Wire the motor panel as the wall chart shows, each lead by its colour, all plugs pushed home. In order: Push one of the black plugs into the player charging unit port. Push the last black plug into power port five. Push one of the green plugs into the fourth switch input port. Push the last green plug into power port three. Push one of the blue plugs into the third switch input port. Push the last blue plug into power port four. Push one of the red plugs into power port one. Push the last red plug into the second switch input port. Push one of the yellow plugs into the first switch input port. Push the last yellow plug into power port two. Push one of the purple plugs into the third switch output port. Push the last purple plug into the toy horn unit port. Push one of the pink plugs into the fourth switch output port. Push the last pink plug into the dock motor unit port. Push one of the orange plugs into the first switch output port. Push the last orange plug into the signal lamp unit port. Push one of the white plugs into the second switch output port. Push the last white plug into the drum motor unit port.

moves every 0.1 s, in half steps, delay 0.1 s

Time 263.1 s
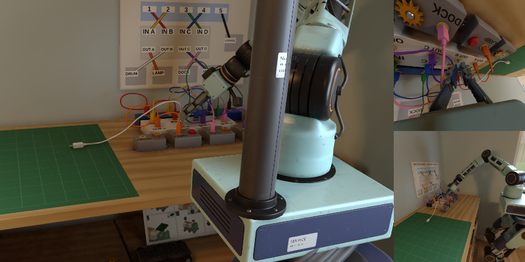C519 R495609589438574528459500409012e573502511

R500510500
R500514500
R500518500
R500522500
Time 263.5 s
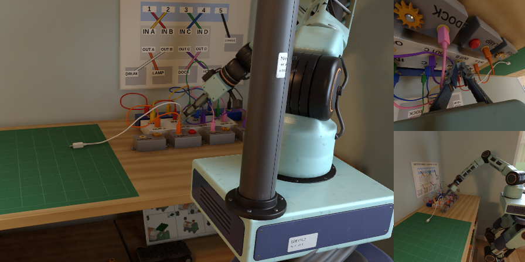C519 R495610589438573528459501409012e574504511

R500526500499500498500
R500528500
R500522500
hold
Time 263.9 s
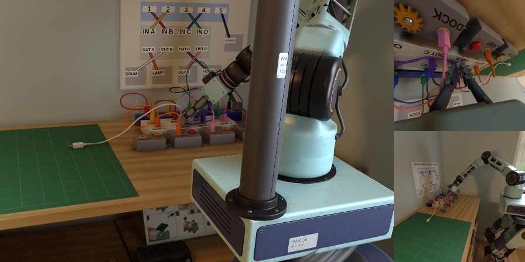C519 R495612589438573528460501409012e574505512

hold
R500514500
R500506500
R500502500
R500498500
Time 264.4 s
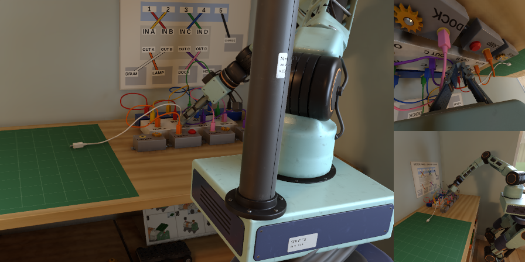C519 R495611589438573528459501409012e574504512

hold
hold
R502498499500500500512
hold
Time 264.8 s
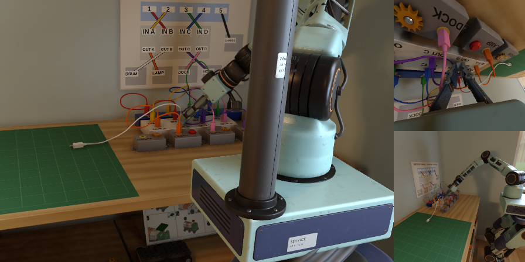C519 R495611589439574528459501409012e573504512

hold
R498500499
hold
R500500500
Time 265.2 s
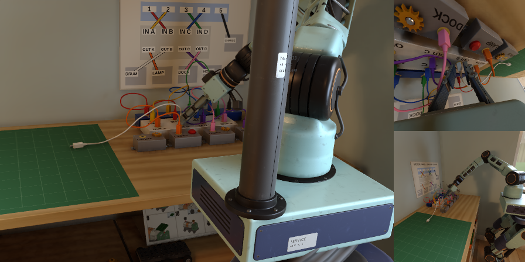C519 R495611589439574528459501409024e573503512

R502496499
R507490498
R511482497
R516472494
